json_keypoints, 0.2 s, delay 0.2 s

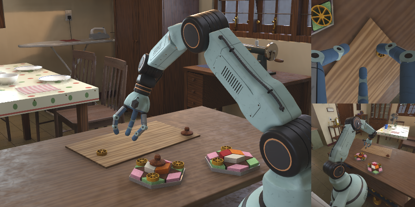R -145 -607 103, 35 -19 -92, -3 -98 19, 57, tips 0 -37 146, 31 18 147, -32 18 147. Base. Camera 846 243 551, -78 -57 -25, -59 81 -1
{"arm": {"points": [-187.6, -585.0, 212.6, -144.3, -569.7, 95.3, -146.4, -645.0, 109.8], "thumb": [0.0, -36.7, 146.4], "index": [31.4, 18.1, 146.8], "middle": [-31.5, 18.0, 146.9]}, "base": [0.0, 0.0, 0.000]}

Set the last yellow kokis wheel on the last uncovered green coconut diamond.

{"arm": {"points": [-154.9, -675.5, 183.4, -109.8, -664.8, 66.3, -117.9, -739.5, 81.4], "thumb": [0.0, -36.7, 146.8], "index": [31.7, 18.3, 146.8], "middle": [-31.5, 17.8, 147.0]}}
